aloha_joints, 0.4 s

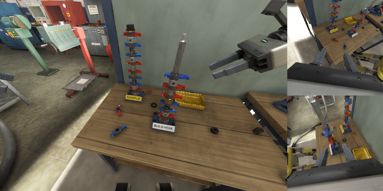R joints 111 80 -90 111 -46 69 -42, 404 -228 304, 23 74 -64, 96 -29 1, 46. L joints 58 115 -46 111 149 -68 122, 337 373 304, 44 -63 -64, -82 -57 0, 56. Torso joints 305. Base. Head 0 42. Camera 124 0 446, 75 0 -66, 0 -100 0
[1.007, 2.010, -0.800, 1.945, 2.592, -1.193, 2.134, 0.51, 1.944, 1.395, -1.577, 1.933, -0.811, 1.201, -0.733, 0.42, 0.305, 0.000, 0.000, 0.000, 0.000, 0.727]

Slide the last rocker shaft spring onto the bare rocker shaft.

[1.007, 2.010, -0.800, 1.945, 2.591, -1.192, 2.135, 0.51, 1.899, 1.657, -1.584, 2.087, -0.994, 1.096, -0.571, 0.42, 0.305, 0.000, 0.000, 0.000, 0.000, 0.725]
